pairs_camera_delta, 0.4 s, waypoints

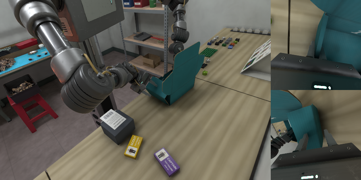R 91 -1 786, 68 41 61, -54 84 2, 54. L 324 -71 934, 36 87 33, -76 48 -44, 10. Base. Camera 596, -12 -77 -62

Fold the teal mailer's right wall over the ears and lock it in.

R: position x=+45 y=-13 z=+26 rotation rx=-0.1 ry=+2.6 rz=-1.1 grip=-1 | L: position x=+2 y=+5 z=+2 rotation rx=-1.4 ry=+0.5 rz=-0.3 grip=-1 | base forward=+0 left=+0 turn_left=+0.0
